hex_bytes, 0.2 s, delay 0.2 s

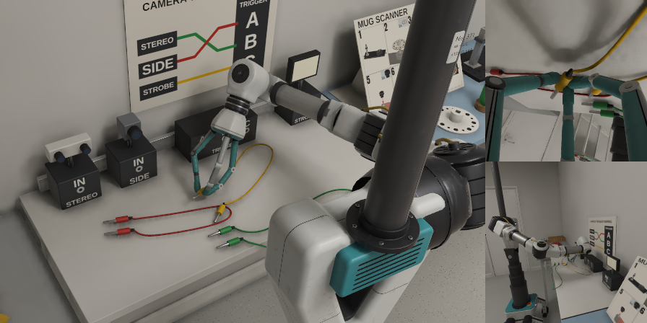R -27 962 1031, -31 75 -58, 88 0 -47, 8, tips 0 -15 199, 4 7 196, -5 6 197. Camera 995, 4 64 77, 100 -7 0

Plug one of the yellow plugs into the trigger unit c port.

8658157678598AB98AC558008D17837127727558E8779759
